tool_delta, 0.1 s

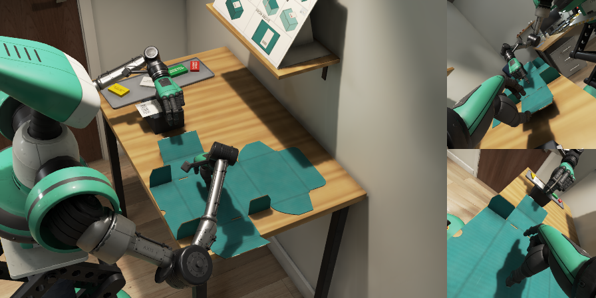R -35 1204 1202, 1 100 -2, -41 2 91, 72, tips 15 -12 123, 15 106 123, 6 44 74, -10 40 66, -21 39 59. L -151 1144 1432, 19 89 -40, -39 45 81, 36, tips 15 -21 125, 23 -72 125, 6 -72 125, -10 -40 66, -22 -39 60. Base. Camera 1255, 1 66 75, 100 -2 0

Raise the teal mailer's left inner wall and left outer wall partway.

R500500503500500500499t500500500i500500500m500500500r500500499l500500500 L497503506501499500493t500495499i500503500m500503499l500500500 B500500500
